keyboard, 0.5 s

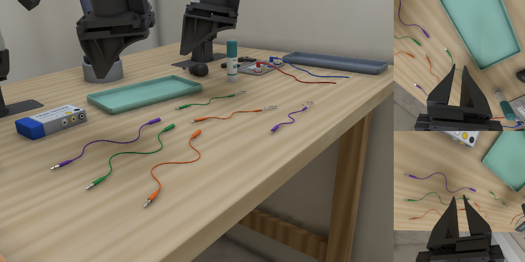R -157 147 601, 9 98 20, 11 -21 97, 17. L -31 158 784, -20 97 -16, 11 19 98, 17. Camera 266, -2 40 92, 100 4 0

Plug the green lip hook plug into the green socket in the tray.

R> d33 f20 w5 i3 q20 l8 L> a1 f28 s26 k1 q19 j10
